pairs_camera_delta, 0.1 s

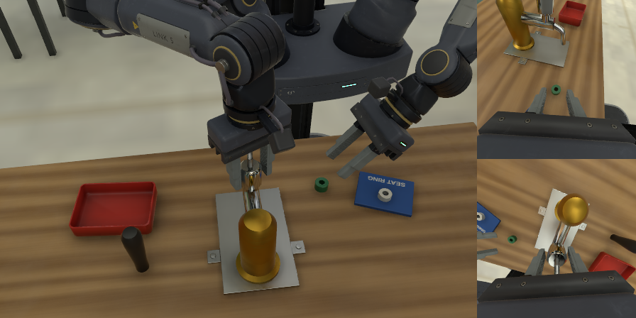R 19 22 694, 4 68 73, -86 40 -33, 45. L 181 5 802, -64 64 42, -27 -70 66, 39. Camera 658, -4 -68 -73

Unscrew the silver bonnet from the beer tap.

R: position x=+0 y=+0 z=+0 rotation rx=+0.1 ry=+0.6 rz=+0.7 | L: position x=+0 y=+0 z=+0
